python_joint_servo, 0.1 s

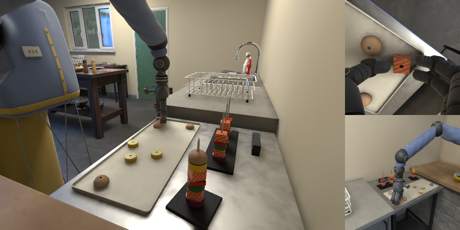R joints 107 6 -115 105 -63 10 74, 661 129 25, 1 0 -100, -40 92 0, 41, tips 0 -33 158, 15 31 160, -15 31 160. Torso joints 657. Camera 917 -664 340, -24 91 -34, 97 25 1
arm.servo_j([1.875, 0.103, -2.014, 1.826, -1.100, 0.179, 1.290])
arm.gripper.move(0.041)
arm.move_thumb(0.000, -0.033, 0.158)
arm.move_index(0.015, 0.031, 0.160)
arm.move_middle(-0.015, 0.031, 0.160)
torso.move(0.657)

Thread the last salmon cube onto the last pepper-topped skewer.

arm.servo_j([1.868, 0.098, -2.021, 1.827, -1.095, 0.161, 1.293])
